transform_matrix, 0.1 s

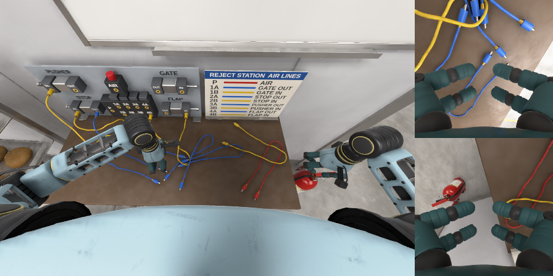R 288 -386 131, 0 0 -100, 29 96 0, 20, tips 19 -18 109, 19 18 109, -19 18 109, -19 -18 109. L 321 189 100, -3 1 -100, -98 -20 2, 20, tips 19 18 109, 19 -18 109, -19 -18 109, -19 18 109. Base. Head 1 62. Camera 116 1 676, 47 1 -88, 2 -100 0
right matrix: -0.957 0.291 0.000 0.288 0.291 0.957 0.002 -0.386 0.001 0.002 -1.000 0.131; gripper: 0.020; thumb: 0.019 -0.018 0.109; index: 0.019 0.018 0.109; middle: -0.019 0.018 0.109; ring: -0.019 -0.018 0.109
left matrix: 0.202 -0.979 -0.025 0.321 -0.979 -0.202 0.006 0.189 -0.011 0.024 -1.000 0.100; gripper: 0.020; thumb: 0.019 0.018 0.109; index: 0.019 -0.018 0.109; middle: -0.019 -0.018 0.109; ring: -0.019 0.018 0.109
base: 0.000 0.000 0.000
head: 0.022 1.079

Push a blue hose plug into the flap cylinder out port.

left matrix: 0.590 -0.807 -0.020 0.294 -0.807 -0.590 -0.001 0.162 -0.011 0.017 -1.000 0.093; index: 0.019 -0.017 0.109; middle: -0.019 -0.019 0.109
